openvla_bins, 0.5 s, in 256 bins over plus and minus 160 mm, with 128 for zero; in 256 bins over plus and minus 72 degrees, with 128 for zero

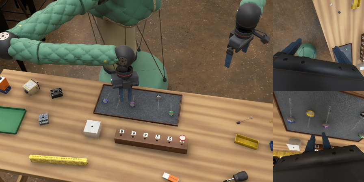R -48 31 1385, 1 82 58, 98 -13 17, 23. L 410 -141 1300, 3 63 77, -72 55 -42, 110. Camera 1165, -3 -63 -77

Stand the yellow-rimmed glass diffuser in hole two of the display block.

104 127 150 147 164 159 47 128 128 128 128 128 128 255
